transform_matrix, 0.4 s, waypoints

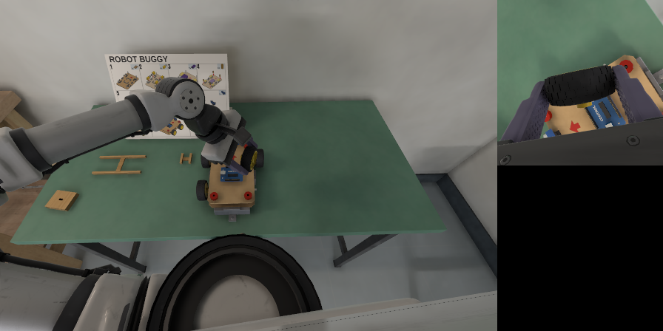R 564 -48 216, 3 -52 -86, -85 43 -29, 63. Base. Head -7 54. Camera 242 -9 635, 58 -7 -81, -13 -99 0
matrix: -0.518 -0.855 0.025 0.564 -0.739 0.433 -0.516 -0.048 0.430 -0.286 -0.856 0.216; gripper: 0.063
base: 0.000 0.000 0.000
head: -0.128 0.948

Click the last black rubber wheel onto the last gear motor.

matrix: -0.180 -0.983 -0.027 0.563 -0.882 0.173 -0.439 -0.091 0.436 -0.055 -0.898 0.099; gripper: 0.054
